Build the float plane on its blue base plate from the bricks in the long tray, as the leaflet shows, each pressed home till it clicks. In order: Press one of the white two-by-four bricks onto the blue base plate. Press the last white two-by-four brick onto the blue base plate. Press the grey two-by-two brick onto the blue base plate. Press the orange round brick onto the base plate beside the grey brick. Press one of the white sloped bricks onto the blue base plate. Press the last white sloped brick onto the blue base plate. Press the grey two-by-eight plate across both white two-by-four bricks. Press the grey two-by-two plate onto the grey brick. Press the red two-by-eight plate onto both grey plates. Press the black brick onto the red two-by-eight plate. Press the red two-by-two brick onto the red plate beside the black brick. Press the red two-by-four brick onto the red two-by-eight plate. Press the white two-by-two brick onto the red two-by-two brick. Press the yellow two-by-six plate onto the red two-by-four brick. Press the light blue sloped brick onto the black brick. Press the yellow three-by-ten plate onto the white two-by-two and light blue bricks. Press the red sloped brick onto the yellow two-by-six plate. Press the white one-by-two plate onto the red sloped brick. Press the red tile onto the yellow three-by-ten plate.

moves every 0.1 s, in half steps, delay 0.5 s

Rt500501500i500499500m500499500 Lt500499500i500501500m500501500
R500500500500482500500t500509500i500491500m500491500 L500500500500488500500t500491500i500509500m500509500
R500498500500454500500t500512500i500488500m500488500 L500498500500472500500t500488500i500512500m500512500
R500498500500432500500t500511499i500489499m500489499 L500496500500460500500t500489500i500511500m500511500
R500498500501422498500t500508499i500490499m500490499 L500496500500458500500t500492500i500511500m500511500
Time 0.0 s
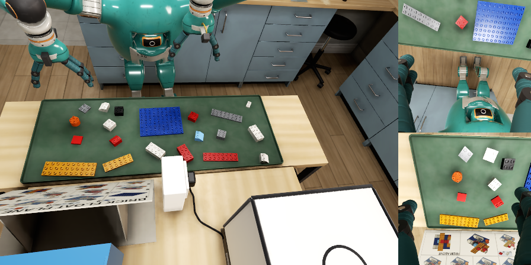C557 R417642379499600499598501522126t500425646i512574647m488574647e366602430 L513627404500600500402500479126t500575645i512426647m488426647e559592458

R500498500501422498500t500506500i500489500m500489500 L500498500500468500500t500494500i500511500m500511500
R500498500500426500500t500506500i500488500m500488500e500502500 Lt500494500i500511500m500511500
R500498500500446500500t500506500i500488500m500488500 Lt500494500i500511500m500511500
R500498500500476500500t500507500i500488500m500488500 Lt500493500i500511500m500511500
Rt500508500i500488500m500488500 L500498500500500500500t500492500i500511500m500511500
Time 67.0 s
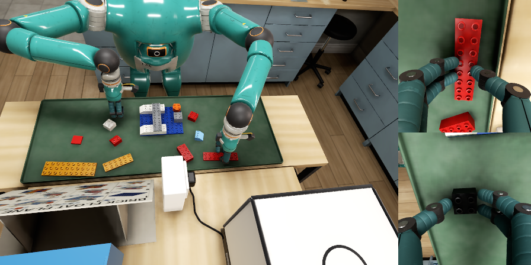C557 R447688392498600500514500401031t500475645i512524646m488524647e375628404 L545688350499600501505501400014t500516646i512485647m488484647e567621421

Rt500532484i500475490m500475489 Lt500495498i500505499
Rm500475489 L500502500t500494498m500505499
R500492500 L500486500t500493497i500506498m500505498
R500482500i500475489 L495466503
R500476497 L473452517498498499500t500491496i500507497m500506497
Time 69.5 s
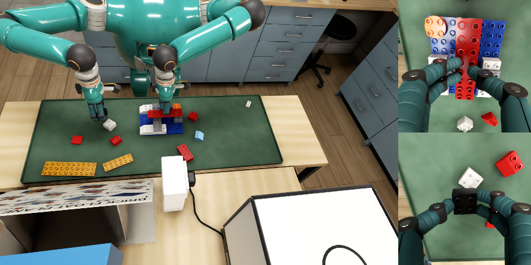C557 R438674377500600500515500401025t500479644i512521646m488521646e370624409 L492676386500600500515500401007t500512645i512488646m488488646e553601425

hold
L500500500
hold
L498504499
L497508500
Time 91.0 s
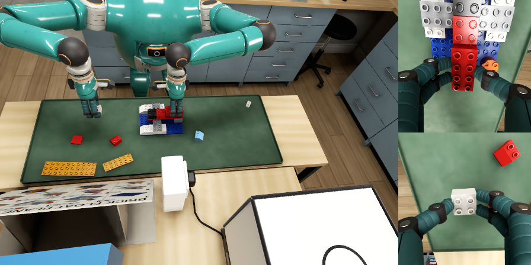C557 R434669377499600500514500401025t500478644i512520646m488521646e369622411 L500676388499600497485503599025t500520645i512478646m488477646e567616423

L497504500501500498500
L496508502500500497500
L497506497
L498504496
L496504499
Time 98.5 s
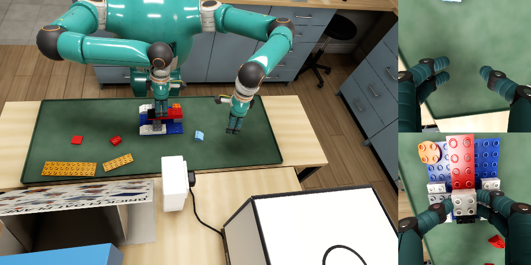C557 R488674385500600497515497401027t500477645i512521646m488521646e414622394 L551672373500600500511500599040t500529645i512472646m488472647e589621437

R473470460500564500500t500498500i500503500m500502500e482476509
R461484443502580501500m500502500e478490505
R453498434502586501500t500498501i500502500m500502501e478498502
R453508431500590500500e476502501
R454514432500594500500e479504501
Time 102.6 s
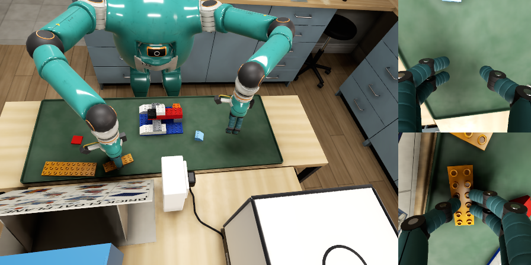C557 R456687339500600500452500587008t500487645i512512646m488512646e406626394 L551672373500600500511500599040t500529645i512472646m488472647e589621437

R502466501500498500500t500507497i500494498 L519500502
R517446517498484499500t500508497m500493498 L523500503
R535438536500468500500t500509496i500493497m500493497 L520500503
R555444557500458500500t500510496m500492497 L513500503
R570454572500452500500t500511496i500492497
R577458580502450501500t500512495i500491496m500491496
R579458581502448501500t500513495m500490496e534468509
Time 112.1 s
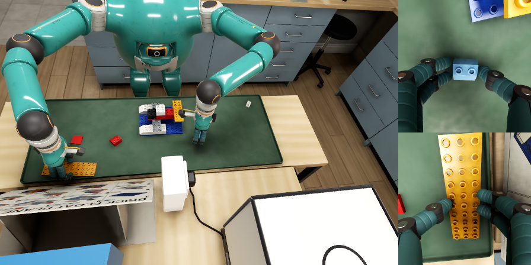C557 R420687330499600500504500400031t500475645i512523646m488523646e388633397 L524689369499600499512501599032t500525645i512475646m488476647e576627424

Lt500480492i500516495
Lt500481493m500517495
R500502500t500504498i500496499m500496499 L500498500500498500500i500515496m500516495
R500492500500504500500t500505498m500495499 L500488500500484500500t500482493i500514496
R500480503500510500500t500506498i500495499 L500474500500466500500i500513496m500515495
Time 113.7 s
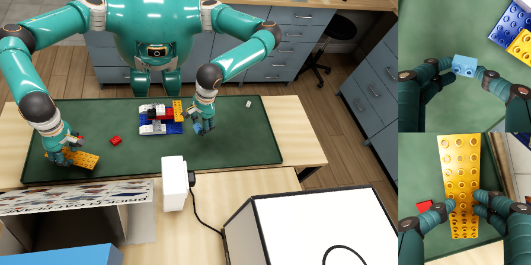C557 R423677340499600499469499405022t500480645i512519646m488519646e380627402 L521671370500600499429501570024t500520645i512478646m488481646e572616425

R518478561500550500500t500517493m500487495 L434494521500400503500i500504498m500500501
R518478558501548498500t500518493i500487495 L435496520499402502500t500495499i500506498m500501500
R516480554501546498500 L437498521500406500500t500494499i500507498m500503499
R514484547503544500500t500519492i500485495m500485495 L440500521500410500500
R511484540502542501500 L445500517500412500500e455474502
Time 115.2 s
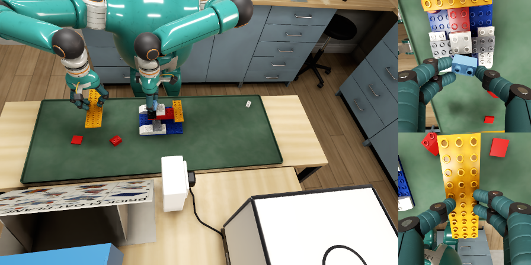C557 R433664377500600500401500484022t500480645i512519646m488519647e369618412 L479666384500600500510500400026t500522646i512477647m488480647e542597424

L504502498503492515500
Rt500517493 L506504499503492518500i500503499m500501500
L504504501503492518500t500497499i500504498m500502499
L503504500503490518500
L503502500503490518500t500496499i500504499m500502500
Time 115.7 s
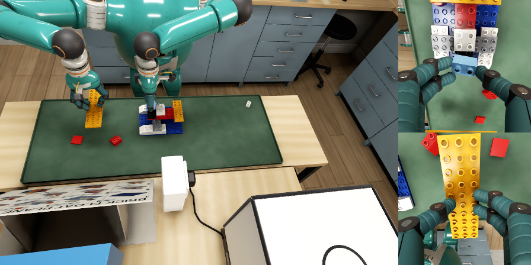C557 R433664377500600500401500484022t500480645i512519646m488519647e369618412 L479666384499600500513500401027t500522646i512477647m488480646e543598424

L504502501503492518500t500494498i500506499m500504499
L506504499503492518500t500492498i500507499m500505499
L503502500501494511500t500493498
Lt500494499i500505499m500504499
Lt500496499i500504499m500502499
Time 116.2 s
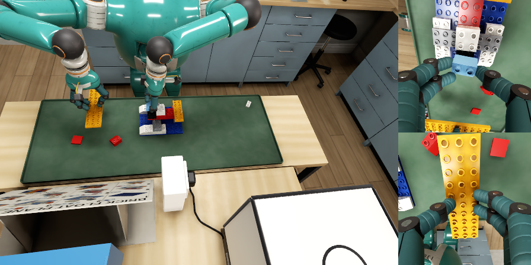C557 R433664377500600500401500484022t500480645i512519646m488519647e369618412 L480666384483598502521506402026t500522645i512477646m488481646e552601424

Lt500498499i500503499
L501502498t500499500i500502500m500501500
L501512498503502503500
L503522500507504508500m500499500
L503524500505504507500i500502499
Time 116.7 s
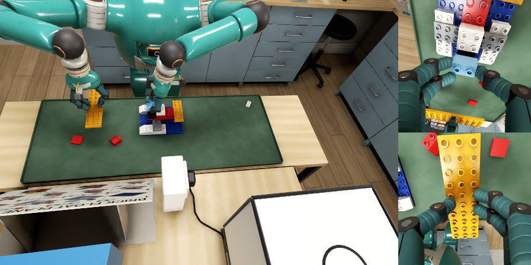C557 R433664377500600500401500484022t500480645i512519646m488519647e369618412 L480667384473596502525510404025t500521645i512478647m488481646e557602425

L503520500t500499499
L500512500i500501499
Lt500499500
Lt500497499i500503499m500501500
Lt500494499i500506499m500504500
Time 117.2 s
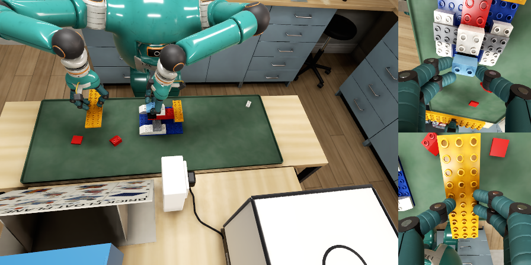C557 R433664377500600500401500484022t500480645i512519646m488519647e369618412 L480670384470595506523513404026t500522646i512477647m488481646e559606424

L500500503t500493498i500507499m500505499
L500504503498500496500m500504499e493490502
L503508503498500493500t500496499i500505499m500503499e489488501
L504506498t500497499i500503499m500502499
R500502500 L504504495t500498499m500501499
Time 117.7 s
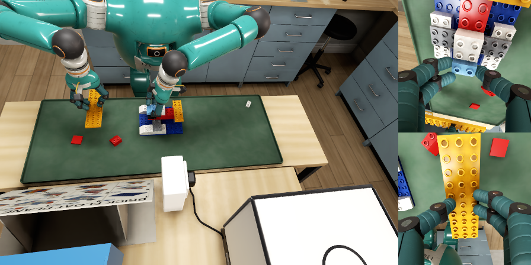C557 R433664377500600500401500484022t500480645i512519646m488519647e369618412 L481672384469595506523513403026t500522645i512477646m488481646e559606423

L503504500t500499500i500503499m500501500
L502502504i500503499m500501500
L502502501
L501504498
Li500502500
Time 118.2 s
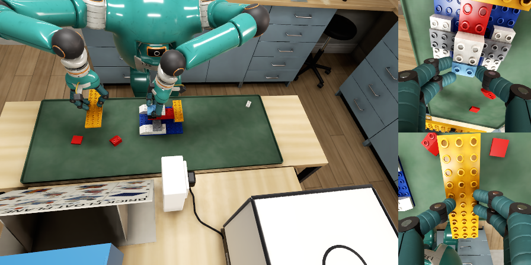C557 R433664377500600500401500484022t500480645i512519646m488519647e369617413 L481673384472596505523512403025t500521645i512477647m488480646e558605424

Lt500499500
L501502498
Lm500499500
Li500501500m500499500
Lt500499500m500501500
L501500498t500501500i500499500m500499500
L500498500t500503500i500498500m500498500
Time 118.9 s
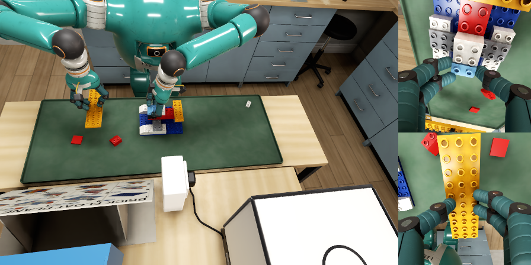C557 R433664377500600500401500484022t500480645i512519646m488519647e369617412 L481673384472596505523512403027t500522646i512476647m488480646e558605424

L500496500t500504500i500497500m500496500
L500482500500500497500t500505500i500496500m500495500
L499468502501500496500t500507500i500495500m500492501
L490470515506500487500m500493500
L483482530510500475500
L478492537509500469500
L481500533509500469500i500500499
L489512520507500482500
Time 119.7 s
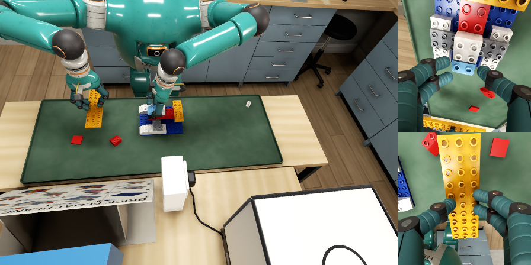C557 R433664377500600500401500484022t500480645i512519646m488519647e369617412 L481670384474596505523511403038t500528646i512472647m488475646e557603424

L498520506
L503526500501500498500
L502530501
L502526501
L500522503t500503501
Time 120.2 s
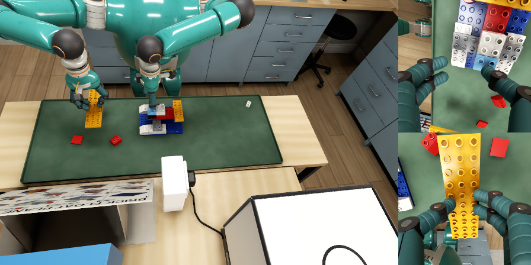C557 R433664377500600500401500484022t500480645i512519646m488519647e369617412 L477668392496599513526513404044t500531646i512470647m488470646e543599423

L500510503
L500496503t500504502
L502494501t500504502
hold
Lt500501500
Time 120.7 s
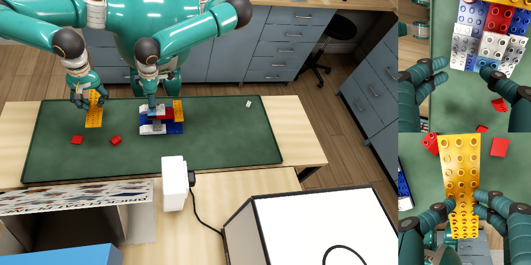C557 R433664377500600500401500484022t500480645i512519646m488519647e369617412 L478670391497599511527511404042t500529644i512470646m488470646e542599423

hold
R503500500 L503498500
R512500502499500502500 L515484504499492502500
R523500503 L534472509497482500500
R533498506 L569478517496476499500t500499500
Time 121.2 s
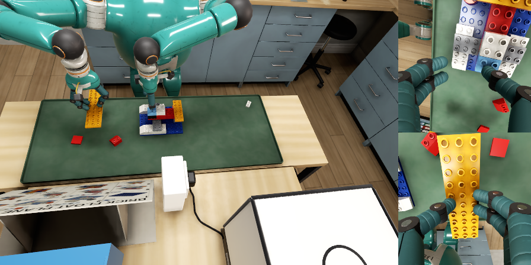C557 R433664377500600500401500484022t500480645i512519646m488519647e369617413 L478669392497599513526513404045t500532646i512470646m488470646e542599423

R541498507 L599492523497474497500e595492538
R549498509e535488482 L618502526498474499500e612504546
R555498508 L624508528498472499500e615518551
R564498510 L624514531497470497500e613526557
R570498512 L623520529495470496500
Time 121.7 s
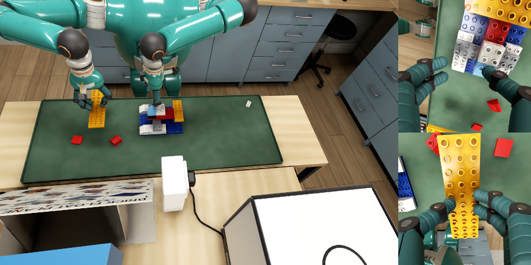C557 R437664378500600500401499485022t500480645i512519646m488519647e372617410 L485665394496599511537512408045t500532646i512470646m488470646e551596427

R572498512 L622520526497470495500
R574500513499500502500 L623522529498468496500
R575500512 L623522529498468496500e583548579
R574500513 L623524529498470496500e573550582
R568500511 L624522528498470496500
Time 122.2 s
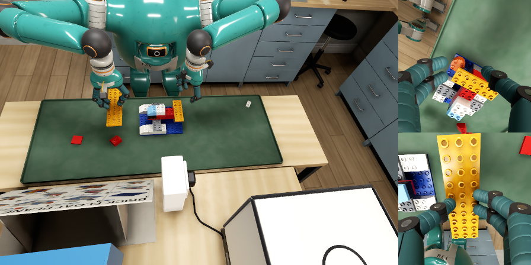C557 R453663380499600500401499484022t500480645i512519646m488519647e383614405 L518668401495600506560508420044t500531646i512470646m488470646e581600442

R559500509500502500500 L621520528498472496500
R552502509 L614522527499474494500
R548502508500500500500 L604520524499474494500
R541504507 L585514519498474496500
R532504505 L563510514498478496500
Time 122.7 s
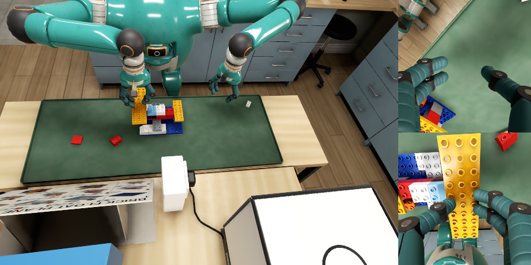C557 R473663384498600499401498485022t500480645i512519646m488519647e401613399 L551674408496600502581504441044t500531646i512470646m488470646e602612465

R519502502500500500500 L535506508500488497500
hold
hold
hold
hold
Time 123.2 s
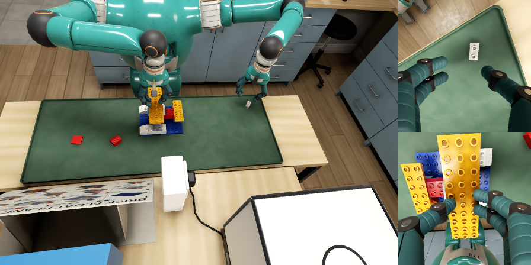C557 R485664386498600499401498485022t500480645i512519646m488519647e412613398 L577678414499600500592501461044t500531646i512470646m488470646e609621482

Lt500506502i500494502m500494502
Lt500520504i500480504m500480504
Lt500533502i500468502m500468502
Lt500535498i500468499m500468499
Lt500525496i500475496m500475496
Lt500514496
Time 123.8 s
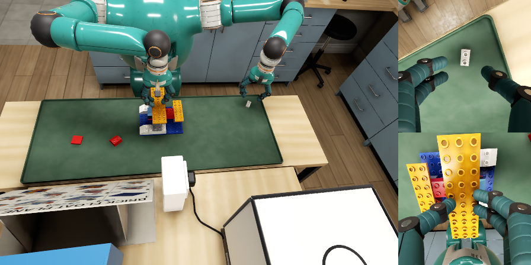C557 R485664386498600499401498485022t500480645i512519646m488519647e413613398 L578679415500600500593500463045t500531646i512470646m488470646e609621483

Lt500506498i500493498m500493498
hold
R500502500 Lt500495500i500504500m500504500
R498510499e500500500 Li500505500
R498520496e500500500 Lt500495500i500505500m500505500
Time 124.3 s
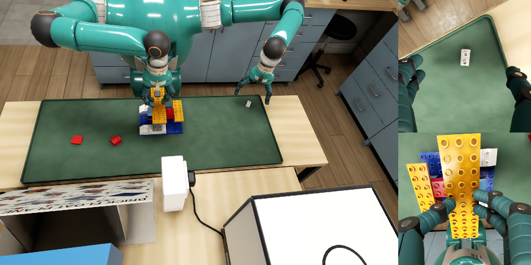C557 R485664386498600499401498485022t500480645i512519646m488519647e413613398 L578679415500600500593500463125t500572647i512431648m488430648e609621483

R498514496e500500500 Lt500496500i500504500m500504500
Re501502498 Lt500496500i500504500m500504500
hold
L500502500t500493502i500506501m500506501
Lt500498500i500503500m500503500
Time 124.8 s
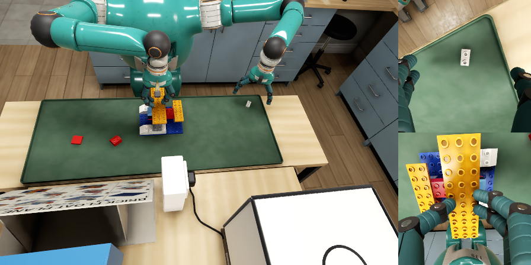C557 R485665385498600499401498485022t500480645i512519646m488519647e413613398 L578679415500600500593500463122t500570646i512431647m488431647e609621483

R501504498 Lt500491499i500511499m500510499
R501506498 Lt500492499i500510499m500510499
R503506500 Lt500492499i500511499m500510499
R503504503 Lt500494500i500512498m500512499
R502504504 Lt500494500i500513494m500513495
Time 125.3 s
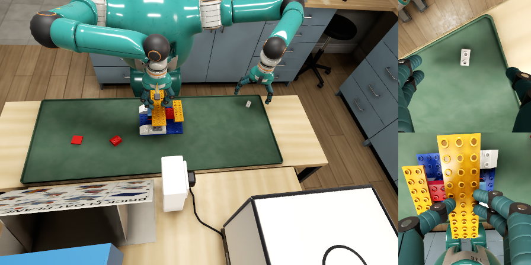C557 R485666385498600499401498485022t500480645i512519646m488519647e413613397 L578679415500600500593500463109t500564647i512438647m488438647e609621483

R499502504 Lt500493500i500512490m500513490
R497502503t500518493i500486495m500486495 Lt500492498i500506493m500506493
R496502502 Lt500491495i500502495m500503494
R498504499 Lt500491492m500501498
R501504498 Lt500492496i500503499m500503498
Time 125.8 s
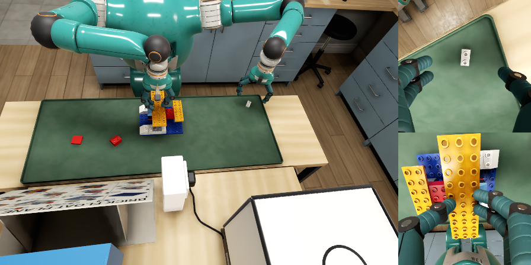C557 R485667385498600499401498485022t500480645i512519646m488519647e413614397 L578679415500600500593500463082t500553646i512454645m488453646e609621483

R500510500 Lt500489502i500509498m500509498
R500518500 Lt500501500i500500501m500499500
R499528502 Lt500499496i500499500m500499500
R499534502 Lt500504496i500495501m500495501
R500532500 Lt500501496
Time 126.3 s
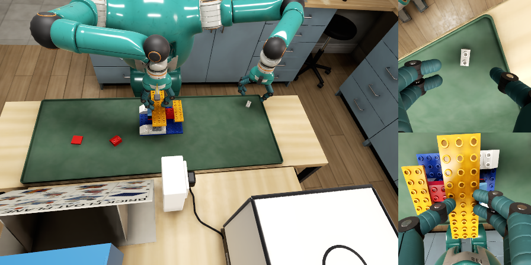C557 R485667385498600499401498485022t500480645i512519646m488519647e413614397 L578679415500600500593500463058t500539640i512464636m488464636e609621483

R500530500t500521491i500484494m500484494
R500518500t500523489i500482493m500482493
R500506500t500525488i500481493m500480493
R500504500t500526487i500479492m500479492
Rt500527487
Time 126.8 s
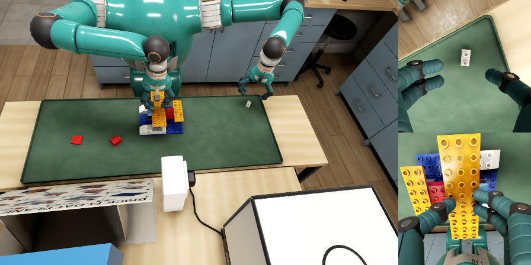C557 R485668385499600498401499485023t500480645i512519646m488519646e412614397 L578679415500600500593500463054t500536637i512465636m488465636e609621483

Rt500526487
hold
Ri500480492m500480492 L500502500t500498497i500504494m500504494
R499502502t500518492i500487495m500486495 L500508500498500499500t500488494i500512494m500512494
R500500500t500503498i500499499m500499499 L500514500i500512496m500512496
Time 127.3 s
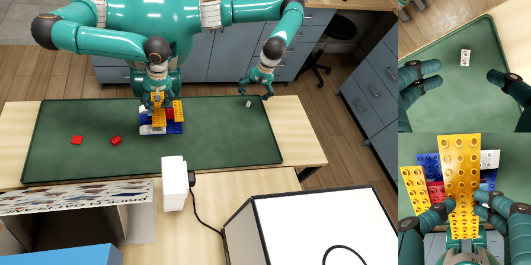C557 R485668385498600499401498485022t500480645i512519646m488519646e413614397 L578679415500600500593500463056t500537635i512464636m488464636e609621483

Rt500492501i500508501m500508501 L500516500i500510499m500510499
R497496500500498500500t500490501i500510501m500510501 L500516500500502500500
R488480493500488500500t500489501i500510501m500510501 L500518500t500498500
R475466480500476500500t500495500i500504500m500504500 L499522502499502502500t500497501
R447474457501468498500t500499500 L500538503499502502500t500497500
R420492436501462498500 L502556501
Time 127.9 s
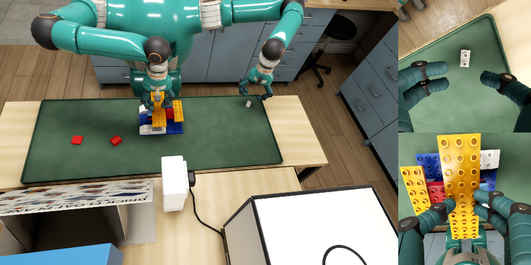C557 R485668385498600499401498485024t500479644i512520646m488520646e413614397 L578681415500600500593500463033t500526629i512476631m488476631e609622483

R405520426501458498500t500501500e427522505 L500554500498502499500
R405540426498456499500 L498536499
R413552433498454499500 L500518500
R424556439500456500500
R439550451500460500500
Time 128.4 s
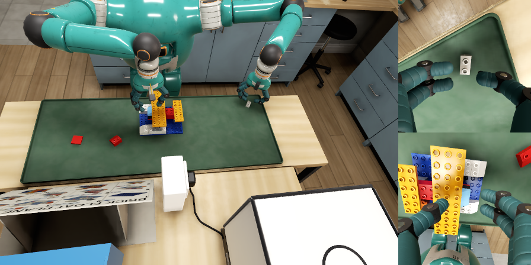C557 R474663377499600499407498463042t500470645i512529646m488529646e404615398 L578690415500600499592500461026t500522629i512479631m488479631e609623483

R456538465500466500500 Lt500500501
R477520481500480500500
R493506492500492500500 Li500499502
hold
Lm500499501
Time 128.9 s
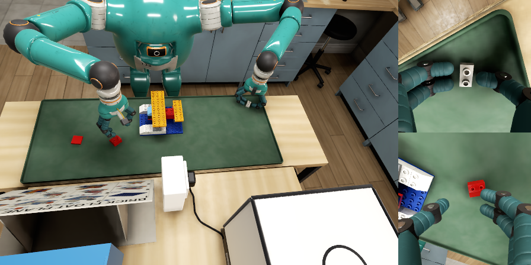C557 R453676360500600500429500430041t500470645i512529646m488529646e390624398 L578694415500600498592499460026t500522629i512479630m488479630e609623483

hold
Li500499502
Lm500499502
Lt500501501
Li500499503
hold
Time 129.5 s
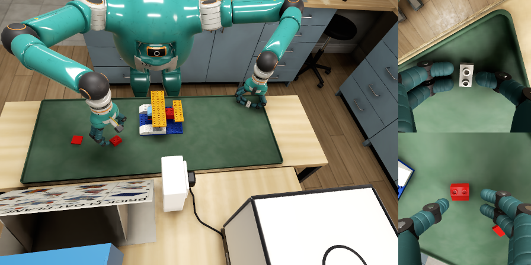C557 R450678357500600500436500423041t500470645i512529646m488529646e388626399 L578694415500600498592499460025t500522629i512479630m488479630e609623483

hold
R506514505500504500500
R508528509500506500500
R507540508499506502500
R505542504 Li500498503
R503536503500502500500
R500524500 Lm500498502
R500514500 Li500497503
hold
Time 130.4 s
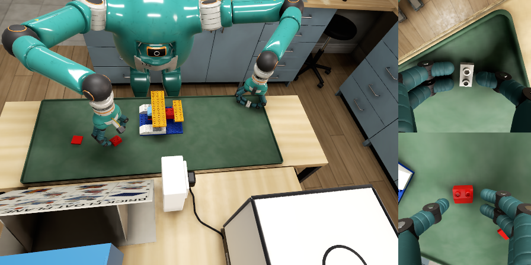C557 R451683359500600499433499426041t500470645i512529646m488529646e388628398 L578694415500600498592499460025t500522630i512480630m488480631e609623483

R501500498 Lm500497501
hold
hold
hold
Rt500505500i500495500m500495500 Li500496502
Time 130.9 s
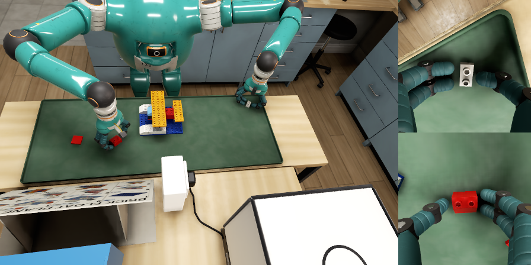C557 R451689359500600499433499426041t500470645i512529646m488529646e387631398 L578694415500600498592499460025t500522630i512480630m488479631e609623483

R503500497
Rt500505500i500495500m500495500
R501498498t500501500i500499500m500499500
Rt500509498i500494499m500494499 Li500497503
R500500500t500502500i500497500m500497500
Rt500509497i500492498m500492498
Rt500519492i500485495m500485495 Lm500498502
R501498498502498501500t500522491i500483494m500483494
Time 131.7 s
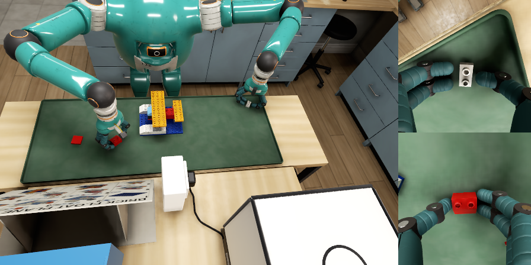C557 R451688359500600499433499426031t500475645i512524646m488524646e388631398 L578694415500600498592499460026t500522629i512479630m488479630e609623483

R506480502502488501500t500519493i500486495m500485495 Lt500502501i500496503
R515460507500476500500i500485495
R535440518500468500500t500517494i500486496m500486496e520468501
R556426527501466498500t500516494i500487496
R569414535501464498500t500515495m500487496
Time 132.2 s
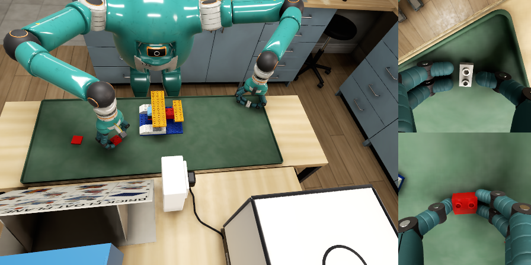C557 R451688359499600499433499426026t500479644i512522646m488522646e388630398 L578694415500600498592499460026t500522629i512479630m488479630e609623483

R578414540500460500500i500488496m500488496 Li500496504
R593438547500458500500t500514495
R607470555502460501500i500489497m500489497
R613492560502462501500t500513496e591486496
R613498560500462500500i500490497
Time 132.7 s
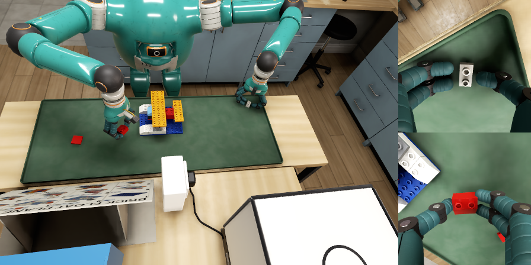C557 R462671365500600500456500410026t500478645i512522646m488522646e395623397 L578694415500600498592499460026t500522629i512479630m488479630e609623483

R609502556500464500500t500512496m500490497
R598506550501466498500
R568522534500472497500t500511496i500491497m500491497
R536538519500480497500
R513530506501490498500 Lt500500501
